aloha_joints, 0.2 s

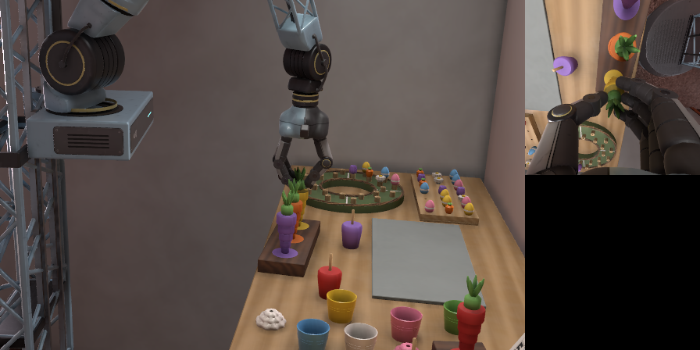R joints 19 33 33 130 -41 27 -126, 538 84 148, 0 1 -100, -99 11 0, 20, tips 0 -20 175, 30 13 176, 0 24 178, -30 14 176. Torso joints 582. Base. Camera 416 -1494 636, 2 96 -29, 100 -1 3
[0.330, 0.580, 0.581, 2.271, -0.710, 0.470, -2.205, 0.13, 0.000, -0.020, 0.175, 0.030, 0.013, 0.176, 0.000, 0.024, 0.178, -0.030, 0.014, 0.176, 0.582, 0.000, 0.000, 0.000]

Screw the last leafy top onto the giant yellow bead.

[0.228, 0.546, 0.460, 2.272, -0.576, 0.429, -1.828, 0.03, 0.000, -0.014, 0.173, 0.030, 0.013, 0.176, 0.000, 0.011, 0.173, -0.030, 0.014, 0.176, 0.582, 0.000, 0.000, 0.000]
